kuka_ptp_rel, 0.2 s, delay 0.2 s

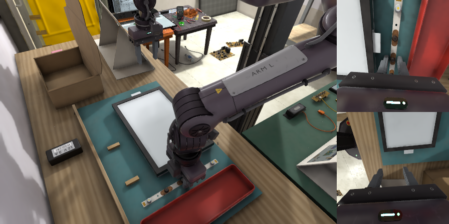R joints 95 20 -112 99 -70 2 72, 439 -51 166, 0 0 -100, 99 11 0, 54. L joints 63 50 -90 66 -64 -7 110, 507 373 24, 0 0 -100, -11 99 0, 24. Torso joints 831. Base. Camera 680 616 593, -31 -63 -71, -90 43 2

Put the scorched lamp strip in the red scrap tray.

L: GRIP(0.0)
